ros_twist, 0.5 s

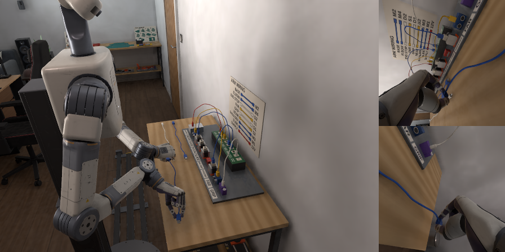R 298 -202 76, 2 -61 -79, 98 -16 15, 5, tips 15 32 125, 16 59 126, 7 45 63, -10 41 57, -21 41 52. L 313 175 76, 7 61 -79, -98 -9 -16, 4, tips 17 -34 125, 16 -61 125, 7 -44 63, -10 -41 57, -22 -41 51. Base. Camera 213 -896 850, 18 86 -48, 97 -22 -4

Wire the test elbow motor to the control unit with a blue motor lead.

right_twist: {linear: {x: 0.069, y: 0.013, z: 0.051}, angular: {x: 0.40, y: -0.39, z: -0.38}}
right_gripper: {position: 0.000}
right_thumb: {thumb_x: 0.000, thumb_y: 0.000, thumb_z: 0.000}
right_index: {index_x: 0.000, index_y: 0.000, index_z: 0.000}
right_middle: {middle_x: 0.000, middle_y: 0.000, middle_z: 0.000}
right_ring: {ring_x: 0.000, ring_y: 0.000, ring_z: 0.000}
right_little: {little_x: 0.000, little_y: 0.000, little_z: 0.000}
left_twist: {linear: {x: 0.058, y: 0.003, z: 0.050}, angular: {x: -0.42, y: -0.38, z: 0.40}}
left_gripper: {position: 0.000}
left_thumb: {thumb_x: -0.012, thumb_y: 0.000, thumb_z: -0.001}
left_index: {index_x: 0.000, index_y: 0.000, index_z: 0.000}
left_middle: {middle_x: 0.000, middle_y: 0.000, middle_z: 0.000}
left_ring: {ring_x: 0.000, ring_y: 0.000, ring_z: 0.000}
left_little: {little_x: 0.000, little_y: 0.000, little_z: 0.000}
cmd_vel: {linear: {x: 0.000, y: 0.000}, angular: {z: 0.000}}
